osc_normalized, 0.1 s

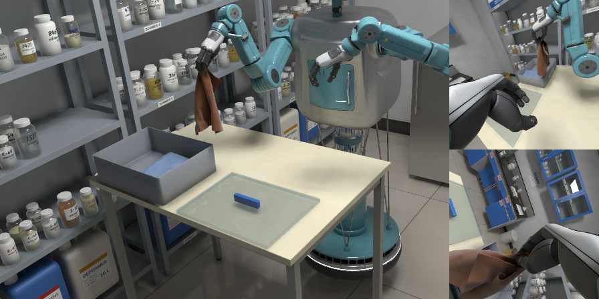R 577 -250 401, 33 -33 -88, 92 33 22, 0, tips 15 43 122, 20 55 125, 4 53 123. L 433 144 364, -22 -36 -91, -80 60 -5, 32, tips 15 -23 125, 21 -70 126, 4 -70 126. Base. Camera 1858 994 953, -66 -61 -44, -63 76 -12

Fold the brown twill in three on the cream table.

[0.003, -0.001, -0.007, 0.038, -0.053, 0.025, 1.00, 0.000, 0.000, 0.000, 0.000, 0.000, 0.000, 0.000, 0.000, 0.000, -0.003, -0.009, 0.009, -0.016, 0.019, 0.028, 0.34, 0.000, 0.000, 0.000, 0.000, 0.000, 0.000, 0.000, 0.000, 0.000, 0.000, 0.000, 0.000]
